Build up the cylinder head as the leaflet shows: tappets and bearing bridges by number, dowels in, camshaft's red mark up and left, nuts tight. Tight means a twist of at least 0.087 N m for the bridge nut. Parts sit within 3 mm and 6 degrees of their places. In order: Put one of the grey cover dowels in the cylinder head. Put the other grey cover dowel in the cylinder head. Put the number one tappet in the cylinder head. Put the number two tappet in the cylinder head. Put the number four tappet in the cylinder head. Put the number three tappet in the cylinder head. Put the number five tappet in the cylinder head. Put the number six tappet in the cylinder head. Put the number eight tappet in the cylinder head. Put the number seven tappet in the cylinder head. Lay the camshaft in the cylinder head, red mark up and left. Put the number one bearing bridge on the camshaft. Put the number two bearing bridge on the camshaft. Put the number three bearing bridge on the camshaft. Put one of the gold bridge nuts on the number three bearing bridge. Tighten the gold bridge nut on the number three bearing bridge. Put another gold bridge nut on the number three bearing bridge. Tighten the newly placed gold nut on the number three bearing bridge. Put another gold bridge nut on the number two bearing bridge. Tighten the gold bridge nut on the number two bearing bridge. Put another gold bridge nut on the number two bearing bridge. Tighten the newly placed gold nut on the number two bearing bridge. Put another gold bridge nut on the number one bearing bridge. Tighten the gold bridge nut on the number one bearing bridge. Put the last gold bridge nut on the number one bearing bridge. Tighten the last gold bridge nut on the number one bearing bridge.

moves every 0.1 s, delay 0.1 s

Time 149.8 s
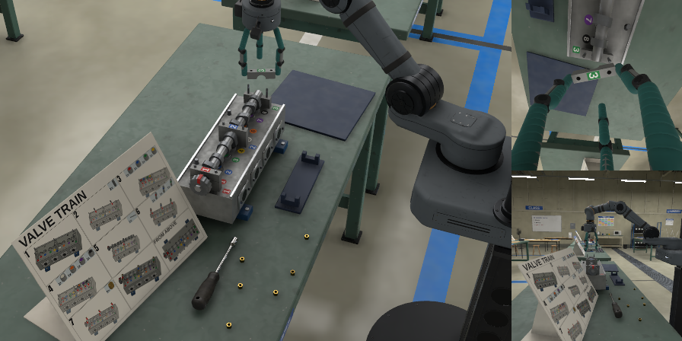C542 R501781674501600503414502450088e547702635

R501504492501522500500
R501503496500512500500
R500501499
hold
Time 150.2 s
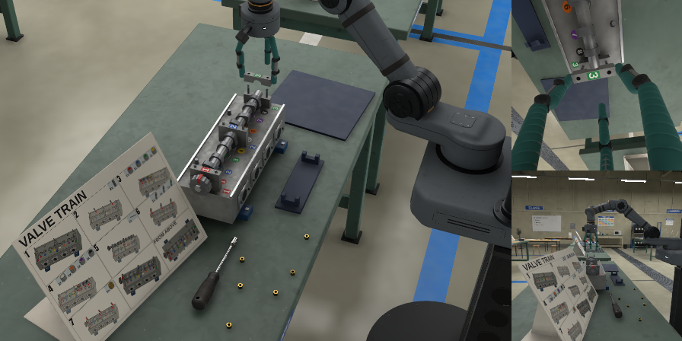C542 R502782670502600504402503481088e546700631

hold
R500505499
R500509499
R500509500500499500500
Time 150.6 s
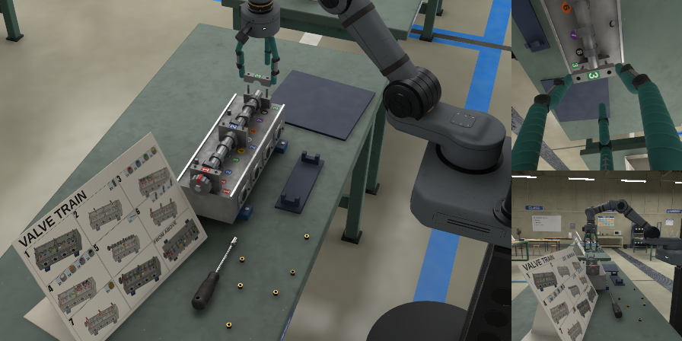C542 R502784670502600504402503481088e546701631

R500506500
R500506500
R500507500
R500510500
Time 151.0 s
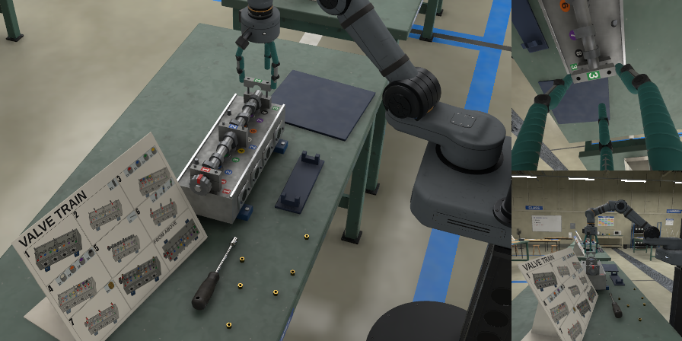C542 R502786670502600504402503480088e546701631

R500511500
R500512500
R500511500
R500507500
